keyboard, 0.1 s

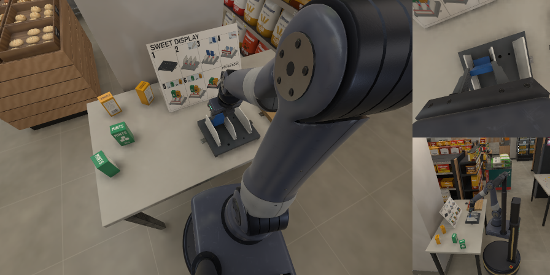R 54 540 444, -13 95 29, 91 0 41, 49. Base. Head -9 58. Camera 1505, 0 85 52, 100 0 0

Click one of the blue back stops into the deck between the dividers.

> f1 x10
